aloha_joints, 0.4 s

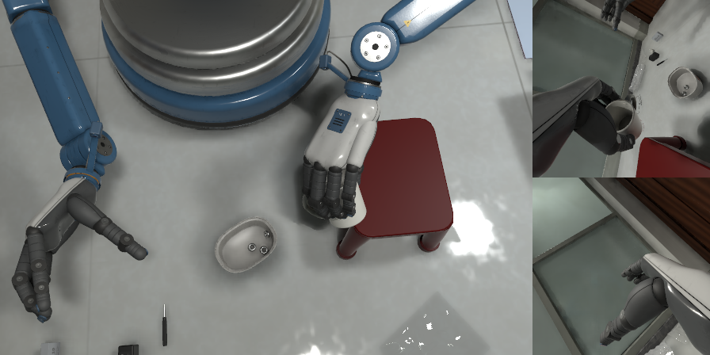R joints -3 17 -22 84 46 39 40, 726 -201 411, 82 57 8, 49 -76 43, 136, tips 21 -16 175, 30 148 177, 6 149 178, -18 150 173, -40 147 146. L joints 31 59 -82 115 -28 -40 54, 591 233 296, 52 18 -83, -63 74 -24, 69, tips 22 -22 177, 30 -113 178, 6 -112 178, -18 -106 173, -39 -108 155. Torso joints 16. Camera 839 87 1155, -32 1 -95, 9 100 -2
[0.535, 1.021, -1.435, 2.015, -0.481, -0.706, 0.950, 0.51, 0.022, -0.022, 0.177, 0.030, -0.113, 0.178, 0.006, -0.112, 0.178, -0.018, -0.106, 0.173, -0.039, -0.108, 0.155, -0.048, 0.301, -0.378, 1.471, 0.803, 0.674, 0.702, 1.00, 0.021, -0.016, 0.175, 0.030, 0.148, 0.177, 0.006, 0.149, 0.178, -0.018, 0.150, 0.173, -0.040, 0.147, 0.146, 0.016]

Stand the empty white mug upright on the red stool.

[0.571, 1.144, -1.423, 2.027, -0.238, -0.571, 1.089, 0.40, 0.022, -0.050, 0.172, 0.029, -0.093, 0.175, 0.006, -0.103, 0.176, -0.018, -0.105, 0.173, -0.039, -0.108, 0.155, -0.047, 0.301, -0.380, 1.468, 0.802, 0.676, 0.703, 1.00, 0.021, -0.015, 0.175, 0.030, 0.148, 0.177, 0.006, 0.149, 0.178, -0.018, 0.150, 0.173, -0.040, 0.147, 0.146, 0.017]
